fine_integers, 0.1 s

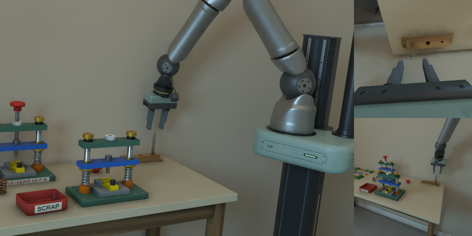R 251 -412 928, -7 -20 -98, 94 -35 0, 41. Base. Camera 1640 654 1304, -80 -56 -19, -59 80 9
25107,-41220,92831,24685,17145,-2637,4051,0,0,0

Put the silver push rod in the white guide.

25110,-41221,92031,24765,17041,-2646,3151,3,1,-1
